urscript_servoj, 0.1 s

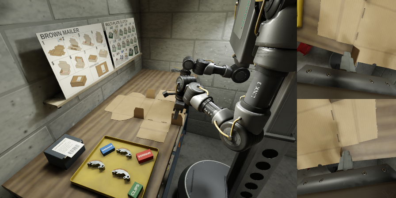R joints -11 3 -8 117 2 -96 4, 364 -229 82, 17 1 -99, 5 -100 0, 0. L joints 0 8 -42 111 -11 -99 55, 339 73 83, 17 1 -98, 4 -100 0, 0. Torso joints 928. Base. Camera 245 743 604, 30 -80 -52, -94 -33 -3
servoj([-0.1956, 0.0523, -0.1477, 2.0348, 0.0434, -1.6681, 0.0646]) # right
rq_move(255) # right
servoj([-0.0059, 0.1337, -0.7312, 1.9408, -0.1837, -1.7281, 0.9662]) # left
rq_move(255) # left
set_torso([0.928])
set_base([0.000, 0.000, 0.0000])

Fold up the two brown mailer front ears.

servoj([-0.0517, 0.0300, -0.1459, 1.8750, 0.0494, -1.6535, 0.0594]) # right
rq_move(188) # right
servoj([-0.0344, 0.2004, -0.8259, 1.9835, -0.1855, -1.7071, 1.0713]) # left
set_base([0.000, 0.000, 0.0001])
